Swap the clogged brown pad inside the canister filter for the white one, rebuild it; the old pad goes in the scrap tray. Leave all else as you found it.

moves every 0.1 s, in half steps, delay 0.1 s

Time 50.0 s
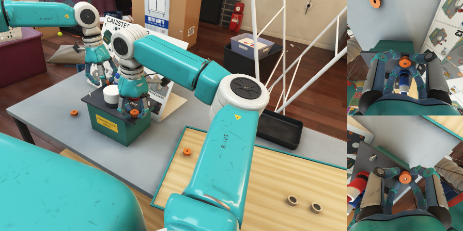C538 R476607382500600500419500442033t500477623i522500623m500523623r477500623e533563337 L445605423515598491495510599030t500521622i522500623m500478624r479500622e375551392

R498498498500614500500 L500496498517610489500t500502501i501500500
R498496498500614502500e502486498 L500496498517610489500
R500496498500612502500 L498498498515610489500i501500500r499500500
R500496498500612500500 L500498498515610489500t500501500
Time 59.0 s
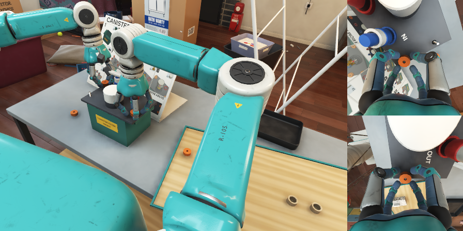C538 R476607382500600501597500524033t500477623i524500623m500524623r477500623e533555336 L445605422515598491466496406033t500523623i524500623m500477623r476500623e374562394

R500498498500488500500t500506500i495500500m500495500r505500500 L500502498500490502500t500496500i496500500m500505500r505500500
R500498500500476500500 L502504498498478502500
R500498500500466500500t500505500i495500500r505500500 L502502498494466502500t500496500i495500500m500505500
R500498498500454500500t500502499i498500499r502500499e500500500 L500498498494452504500i497500500m500502500
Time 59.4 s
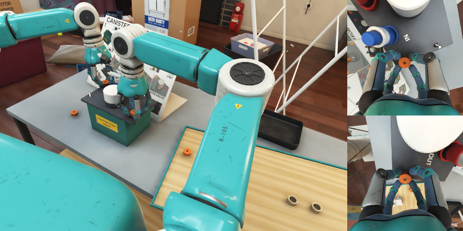C538 R476607382500600500592500539024t500482624i520500623m500520623r480500623e533556336 L446606422515598491481494402025t500519623i520500623m500481623r480500623e374562394

R500498498500430500500t500505497i494500497m500494497r506500497 L498498498492432508500t500497499i495500498m500505498r505500498
R500496498500408500500t500508496i489500495m500489495r511500495 L498496498488416507500t500494497i490500495m500510495r510500495
R500496500502398498500 L500496498486408507500i491500496r509500496
R500496498502396498500t500506498i494500498m500493498r507500498 L498496498485404509500t500496498i494500497m500507497r506500497e502484498
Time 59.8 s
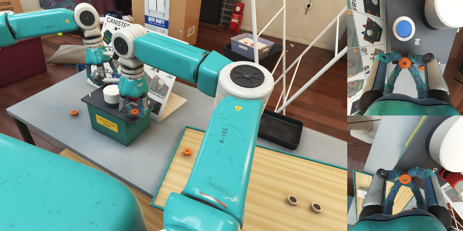C538 R476607382500600500550500586020t500483622i516500622m500517622r483500622e533558336 L446606422515598491540485409020t500517622i517500622m500483622r484500622e374561394

R500496498500398500500i494500497m500494497r507500497 L498494498487404509500i494500498
R500496500500396500500t500507497i492500496m500492496r509500496 L498496498487404509500t500496498i493500497m500507497r506500497
R500496500502398498500t500506497i494500497m500493497r507500497e498504502 L498496498485406509500
R500496500502398498500i493500497 L498494500485406509500t500495498i492500497m500508497r507500497
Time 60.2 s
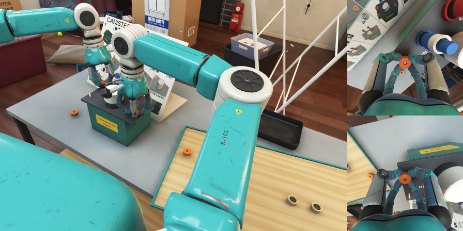C538 R476607382500600501475499597020t500483623i517500622m500517622r483500622e533559337 L446606422515598491590483461021t500517622i517500622m500483622r484500622e374559394

R498496500500396500500t500507497i492500497m500492497r508500497 L498494498485404509500t500494497m500509496r509500496
R498496500500396500500i490500496m500490496r510500496 L498496498487404509500t500493497i491500496m500510496r510500495
R498496498502396500500t500508496i490500495m500490495r510500495e500502500 L498496498487404509500r511500495e500482496
R498496498502398500500 L498496498485406509500t500495498i493500498m500508497r509500496
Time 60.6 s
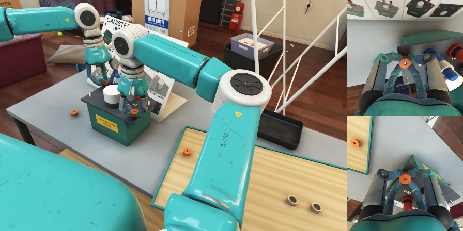C538 R476607382500600500414499551020t500483623i517500622m500517622r483500622e533561337 L446606422514599491594489533020t500517622i516500621m500484622r483500622e375556393

R498496498500396498500 L498496498486404507500t500494497i493500497m500509496r510500495
R498496500500396498500t500505498i494499498m500494497r506499497 L498496498486404507500t500493497i492500497m500510495r511500494
R498494498502398500500 L498496498485406509500t500495498i494500498m500508496r510500495
R498494498502396500500t500506497i493499497m500493497r507499497e498502502 L498496498485404509500t500494497i493500498m500510495r511500494
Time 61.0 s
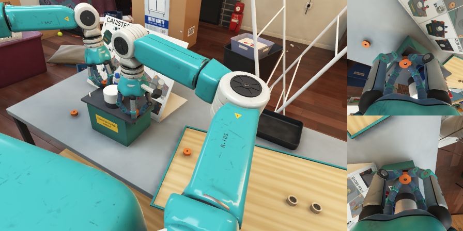C538 R477607382500600500403500475020t500483623i517500622m500517622r483500622e533563337 L446606422515598491549501587020t500517622i516500621m500483622r483500622e375554392

R498496498500396498500t500506497i494499497m500494497r506499497 L498496498485404509500r512500494
R498496498500396500500i494499497r507499497 L498496498485406509500t500497499i496500499m499507497r508500496
R498496498500396500500i493499497m500493497r507499497 L498496498485406509500t500496499i495500499m499508496r509500496
R498496498502404500500t500507497i492499496m500491496r509499496 L498496498489412509500t500495498i493500497m499509495r510500495
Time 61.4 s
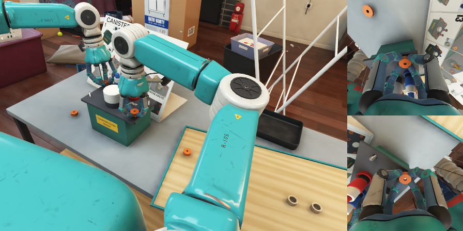C538 R477607382500600500450500413020t500484622i517500622m500517622r483500622e533564338 L446606422515598491478512597020t500517622i517500622m500483622r484500622e375550392

R498496498500442500500t500508497i491499496m500490496r510499496 L498494496499444512500t500494497i491500496m499511494r511500494
R498494498500480500500t500508496i490499495m500489495r510499495 L500492496507480516500m499511494
R498492498t500507497i492499497m500492497r508499497 L500492496511498519500m499511494
R498490496500500500500t500505498i494499498m500494498r506499498 L500490496513502519500m499511495
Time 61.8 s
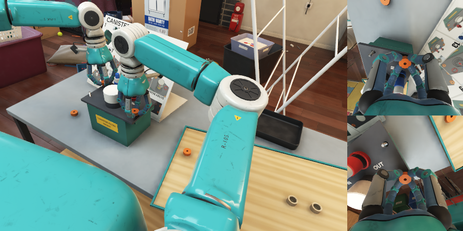C538 R476606382500600500474500403020t500484623i516500622m500517622r483500622e533565338 L446605422505600497454505589020t500517622i517500622m500484622r484500622e379547390

Ri494499498r506499498 Lt500497499i496501498m499506497r507501497
R498496498i494499497m500493497r507499497 L498494498502500504500t500496499i494501498m499507497r508501497
Ri494499497r507499497 Li495501498m499506497r507501497
Lt500495498i494501498m499508497r509501496
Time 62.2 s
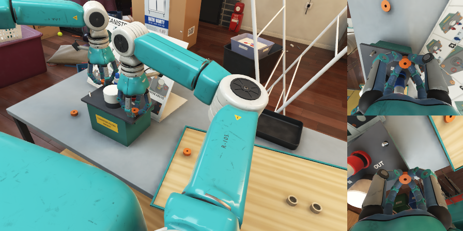C538 R476606382500600500474500403020t500483623i517500622m500517622r483500622e533564338 L446605422500600500454500589020t500517622i517500622m500483622r483500622e382546390

R498494498 L498496498t500494497i492501497m499510496r511501495
R498482498 L500484498i491501496m499511495r511501494
R500468496 L496468500t500494497i491501496m499511495
R509458480500506500500e515474491 L482458503500508500500t500495498i493501497m499509496r509501496
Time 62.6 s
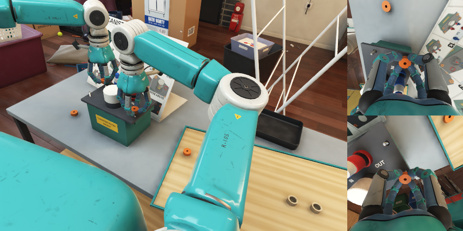C538 R476603382500600500474500403020t500483623i517500622m500517622r483500622e532563338 L445602422500600500454500589020t500517622i517500622m500483622r484500621e382545389

R520458461500516500500e531456478 L463456510500516500500t500497498i495501498m499506497r506501497
R536472436500528500500i494499498r507499497e558466463 L437472521500526500500i495501498m499506497r506501497
R547494416500536500500t500506497i494499498r507499497e575488454 L416496527500538500500i495501498m499506497r507501497
R549522415498542500500i494499498r507499497 L418530526500544500500i495501498m499506497r507501497
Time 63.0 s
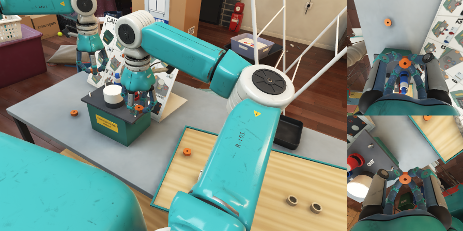C538 R484597369500600501456500410020t500484623i517500622m500517622r483500622e544556330 L432597427500600500472500596020t500517622i517500622m500483622r484500621e371543389

R542546426498546500500t500507497i492499497m500491496r509499496 L435556520500546500500m499506497r507501497
R527574451498542500500t500508496i491499495m500490495r510499495 L459580512500542500500m499506497r507501497
R511594479498536500500t500507497i492499496m500491496r509499496 L484592503500534500500i495501498m499506498
R502606492498534500500t500505497i494499497m500493497r506499497 L496600500500530500500i495501498m499506498
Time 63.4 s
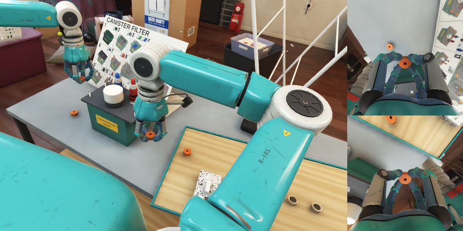C538 R490613358500600500430500428020t500484623i516500622m500517622r483500622e554564324 L423614430500600500503500600020t500517622i517500622m500483622r484500621e363551391

R500602498500530500500i495499498r506499497 L500596498500530500500i495501498m499506498
R498586498500524500500i494499498r507499497 L500580498500526500500i495501498m499507497r507501497
R498566498500520500500i494499498r507499497e500550500 L500562498500520500500i495501498m499507497r507501498
R500546500502514500500i494499498r507499497 L500544498500512498500i495501498m499507497r507501498
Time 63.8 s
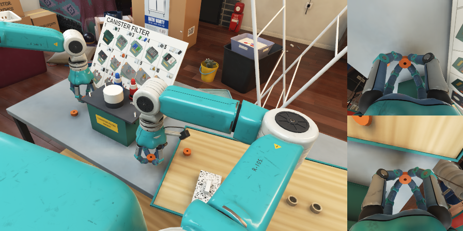C538 R490633358500600499418499443020t500484622i517500622m500517622r483500622e554576324 L423632430499600500523500597020t500517622i517500622m500483622r484500622e364561393

R500530500502510500500i494499497r507499497 L500526498500508498500i495501498m499507497r507501497
R500514498i494498497r507498497 L498512498500506500500i495501498m499507497r507501497
R500506498500502498500i494498497r507498497 L500506500i495501498m499507497r507501497
Ri494498498r507498498 Li495501498m499507497r507501497
